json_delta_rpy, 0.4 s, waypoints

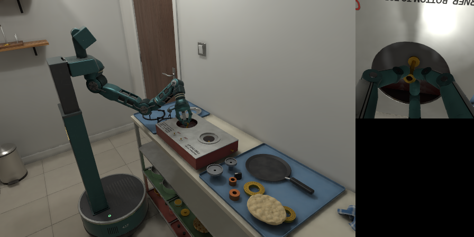R 472 -411 83, 8 -11 -99, 43 90 -6, 12, tips 0 -19 151, 5 3 151, -16 9 152. Base. Camera -194 -1537 789, 43 78 -46, 86 -51 -7

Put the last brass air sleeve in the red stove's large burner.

{"arm": {"position": {"x": 0.2, "y": -0.8, "z": -16.6}, "rotation": {"roll": 1.5, "pitch": 1.6, "yaw": -0.3}, "grip": 0.00, "thumb": {"thumb_x": 0.0, "thumb_y": 8.9, "thumb_z": -3.5}, "index": {"index_x": -6.1, "index_y": -3.1, "index_z": -3.7}, "middle": {"middle_x": 12.0, "middle_y": -5.0, "middle_z": -6.0}}}
